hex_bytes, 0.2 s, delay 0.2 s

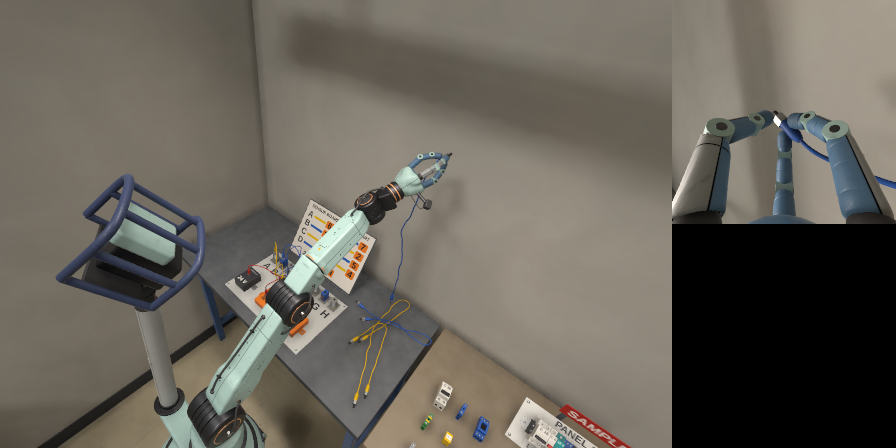R 339 411 813, 80 -49 35, 0 57 82, 18, tips 0 -23 146, 13 6 146, -12 8 147. Base. Camera 1191, 5 64 77, 100 -7 0

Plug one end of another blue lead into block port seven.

80E75A75186D8A994AFA9800800800800800800800800800800800800
